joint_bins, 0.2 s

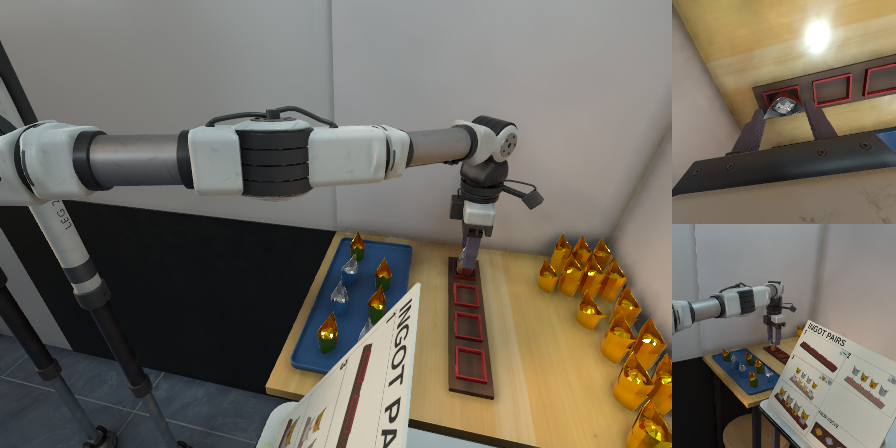R joints -9 90 -102 38 -81 82 47, 865 323 806, 1 0 -100, -2 -100 0, 55. Torso joints 600. Base. Camera 754 -297 1233, -20 83 -53, 98 22 -2

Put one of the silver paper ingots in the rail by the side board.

128 128 128 128 128 128 128 142 128 128 128 128
